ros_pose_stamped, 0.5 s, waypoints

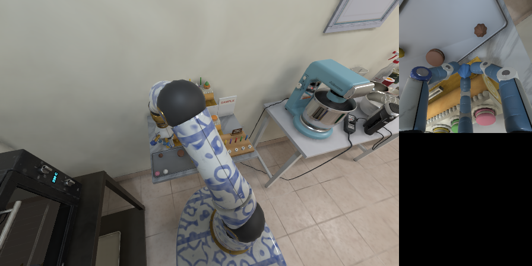R 496 177 74, 0 0 -100, 93 37 0, 20, tips 0 -19 146, 15 9 145, -14 8 145. Base. Head -14 51. Camera 14 132 723, 61 -16 -78, -25 -97 0
pose: {position: {x: 0.4959, y: 0.1771, z: 0.0744}, orientation: {x: 0.563, y: 0.827, z: -0.002, w: 0.001}}
gripper: {position: 0.0195}
thumb: {thumb_x: 0.0000, thumb_y: -0.0192, thumb_z: 0.1458}
index: {index_x: 0.0153, index_y: 0.0086, index_z: 0.1450}
middle: {middle_x: -0.0143, middle_y: 0.0083, middle_z: 0.1450}
base: {forward: 0.0000, left: 0.0000, turn_left: 0.000}
head: {pan: -0.251, tilt: 0.892}

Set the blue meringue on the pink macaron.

pose: {position: {x: 0.5289, y: 0.1598, z: 0.1245}, orientation: {x: 0.308, y: 0.951, z: -0.004, w: -0.002}}
gripper: {position: 0.0046}
thumb: {thumb_x: 0.0000, thumb_y: -0.0178, thumb_z: 0.1449}
index: {index_x: 0.0129, index_y: 0.0074, index_z: 0.1439}
middle: {middle_x: -0.0118, middle_y: 0.0066, middle_z: 0.1440}
head: {pan: -0.248, tilt: 0.891}
